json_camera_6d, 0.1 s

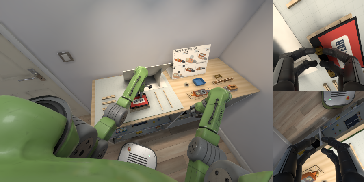R 436 171 682, 0 58 81, -94 -28 20, 15, tips 19 -15 146, 18 16 147, -18 15 147, -18 -16 146. L 30 26 805, 0 58 81, -25 79 -57, 15, tips 18 16 131, 18 -15 131, -18 -10 129, -18 11 130. Base. Head 16 54. Camera 748, 0 -58 -81
{"right": {"position": [0.436, 0.171, 0.682], "rotation": [-0.339, 0.764, -0.549, -0.941, -0.277, 0.196], "gripper": 0.015, "thumb": [0.019, -0.015, 0.146], "index": [0.018, 0.016, 0.147], "middle": [-0.018, 0.015, 0.147], "ring": [-0.018, -0.016, 0.146]}, "left": {"position": [0.030, 0.026, 0.805], "rotation": [0.969, 0.199, -0.144, -0.246, 0.787, -0.565], "gripper": 0.015, "thumb": [0.018, 0.016, 0.131], "index": [0.018, -0.015, 0.131], "middle": [-0.018, -0.010, 0.129], "ring": [-0.018, 0.011, 0.130]}, "base": [0.000, 0.000, 0.000], "head": [0.285, 0.950]}

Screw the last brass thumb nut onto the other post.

{"right": {"position": [0.436, 0.171, 0.682], "rotation": [-0.339, 0.764, -0.549, -0.941, -0.276, 0.197], "gripper": 0.015, "thumb": [0.019, -0.015, 0.146], "index": [0.018, 0.015, 0.146], "middle": [-0.018, 0.015, 0.146], "ring": [-0.018, -0.016, 0.146]}, "left": {"position": [0.035, 0.020, 0.810], "rotation": [0.734, 0.550, -0.398, -0.679, 0.597, -0.428], "gripper": 0.000, "thumb": [0.018, 0.014, 0.130], "index": [0.017, -0.011, 0.129], "middle": [-0.018, -0.010, 0.130], "ring": [-0.018, 0.011, 0.129]}, "base": [0.000, 0.000, 0.000], "head": [0.284, 0.950]}
